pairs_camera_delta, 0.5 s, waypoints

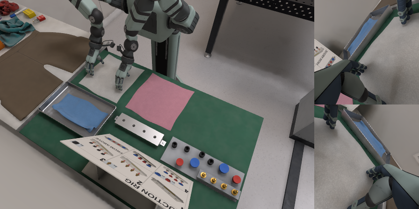R -338 -206 1047, 2 52 86, -50 75 -44, 81, tips 12 -10 103, 18 88 105, 3 88 105, -11 89 102. L -183 -127 997, 1 53 85, 50 -74 46, 81, tips 13 10 104, 18 -89 104, 3 -89 105, -11 -89 102. Base. Camera 802, -1 -52 -85

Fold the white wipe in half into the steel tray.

R: position x=+0 y=+4 z=+7 thumb thumb_x=+0 thumb_y=+0 thumb_z=+0 index index_x=+0 index_y=+0 index_z=+0 middle middle_x=+0 middle_y=+0 middle_z=+0 ring ring_x=+0 ring_y=+0 ring_z=+0 | L: position x=+0 y=+4 z=+7 thumb thumb_x=+0 thumb_y=+0 thumb_z=+0 index index_x=+0 index_y=+0 index_z=+0 middle middle_x=+0 middle_y=+0 middle_z=+0 ring ring_x=+0 ring_y=+0 ring_z=+0 | base forward=+0 left=+0 turn_left=+0.0
